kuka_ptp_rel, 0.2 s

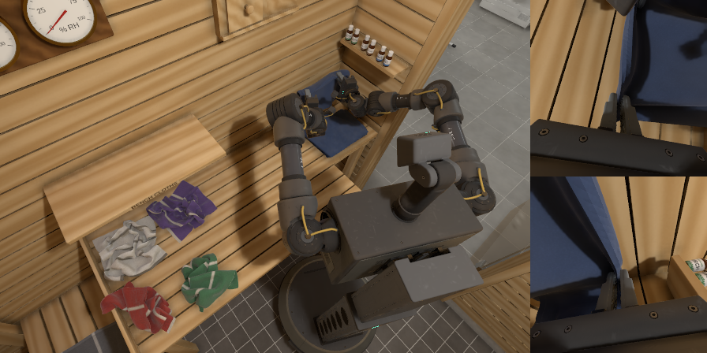R joints 102 17 -136 80 7 -57 -143, 825 -164 271, 100 4 -4, 4 0 100, 8. L joints 110 -4 -141 89 -24 -67 -102, 746 14 270, 99 -16 -4, -4 -1 -100, 7. Torso joints 718. Base. Camera -195 446 1189, 52 -14 -85, -23 -97 2

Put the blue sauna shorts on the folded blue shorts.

R: PTP_REL {A1 -1.86, A2 -1.14, A3 0.30, A4 -3.54, A5 -0.12, A6 1.99, A7 0.57}
R: GRIP(7.1)
L: PTP_REL {A1 -1.64, A2 0.37, A3 -1.35, A4 -2.25, A5 4.90, A6 1.11, A7 -3.45}
L: GRIP(7.3)
SET_torso({t1 1.7})
